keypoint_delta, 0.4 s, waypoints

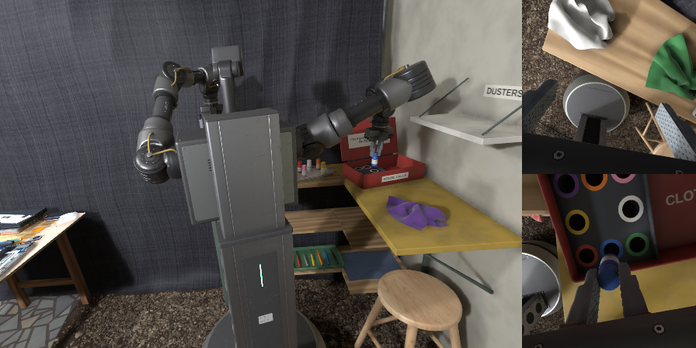R 489 391 1176, -3 99 13, 97 0 23, 21. L -251 254 1336, 0 100 0, 97 0 25, 110. Base. Camera 548, -3 36 93, 100 8 0

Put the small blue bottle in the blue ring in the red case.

R501539502507499502491499499 L500500500 B500500500
